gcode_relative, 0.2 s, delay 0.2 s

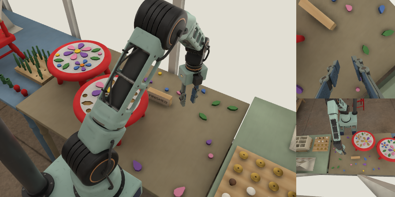R 543 -39 146, -1 0 -100, 83 -56 -1, 38. Base. Camera -148 -296 917, 57 38 -73, 55 -83 -1

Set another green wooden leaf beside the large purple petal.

G91 G1 X20.5 Y-20.9 Z-32.0 A-0.3 B-0.2 C3.8 S38.0
